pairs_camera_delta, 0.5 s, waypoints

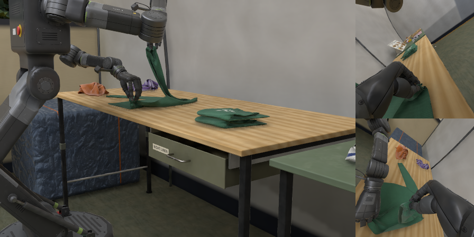R -125 -331 1869, 0 98 18, -26 -17 95, 0, tips 16 40 125, 22 52 126, 7 52 126, -12 47 122, -27 49 110. L -203 -91 1810, 25 96 -9, -64 24 73, 0, tips 15 -38 124, 21 -50 126, 3 -49 125, -12 -47 122, -27 -49 109. Base. Camera 1062, 0 -98 -18

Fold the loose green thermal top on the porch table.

R: position x=-21 y=+10 z=+40 rotation rx=+0.0 ry=-0.5 rz=+0.0 thumb thumb_x=+5 thumb_y=+46 thumb_z=-29 index index_x=-4 index_y=-29 index_z=-15 middle middle_x=-2 middle_y=-13 middle_z=-8 ring ring_x=+0 ring_y=+0 ring_z=+0 little little_x=+0 little_y=+0 little_z=+0 | L: position x=-10 y=+0 z=+9 rotation rx=-2.2 ry=+0.3 rz=-2.1 thumb thumb_x=+7 thumb_y=-43 thumb_z=-25 index index_x=-3 index_y=+26 index_z=-14 middle middle_x=+2 middle_y=+12 middle_z=-7 ring ring_x=+0 ring_y=+0 ring_z=+0 little little_x=+0 little_y=-1 little_z=+0 | base forward=+0 left=+0 turn_left=+0.0
